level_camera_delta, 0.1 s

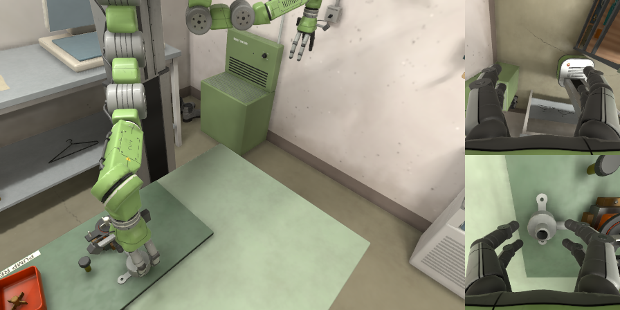R -190 674 373, 0 100 0, -74 0 67, 73, tips 18 -45 147, 18 43 146, -18 43 146, -18 -44 147. L 344 457 1258, 0 100 0, -52 0 -86, 126, tips 18 74 147, 18 -74 147, -18 -74 147, -18 74 147. Base. Camera 745, 5 65 75, 100 -8 0

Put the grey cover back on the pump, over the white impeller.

R500517499500501500492t500505500i500495500m500495500r500505500 L500500500 B500500500
